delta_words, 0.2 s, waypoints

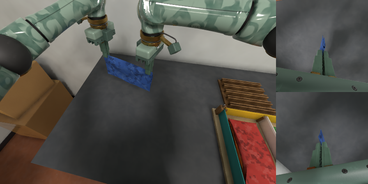R 42 311 350, 1 100 1, -53 1 -85, 2. L -143 312 461, 0 100 0, 53 0 85, 2. Base. Head 0 52. Camera 518, 0 79 62, 100 0 0

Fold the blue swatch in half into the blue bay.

R right 3 up 7 near 29 tipnear 1 cw 7 tipleft 1 close 1 L right 17 up 7 near 10 cw 6 close 2 B500500500
